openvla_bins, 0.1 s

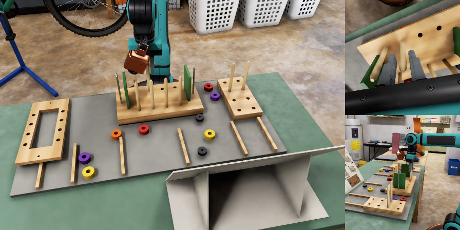R -91 -164 1043, 1 72 70, 100 -4 2, 24. Camera 749, -1 -72 -70

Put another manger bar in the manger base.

128 120 120 128 128 128 56
